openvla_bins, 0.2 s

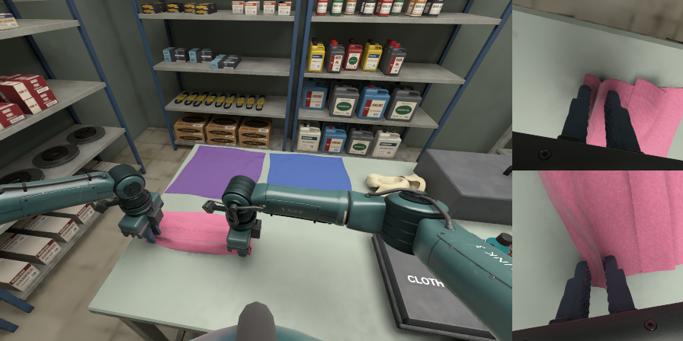R -34 207 584, -1 76 65, 15 -64 75, 16. L -286 182 614, -1 76 65, 16 -64 75, 16. Base. Head 0 40. Camera 547, 0 -77 -64

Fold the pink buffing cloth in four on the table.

128 128 128 129 128 128 24 128 128 128 128 128 128 24 128 128 128 128 128
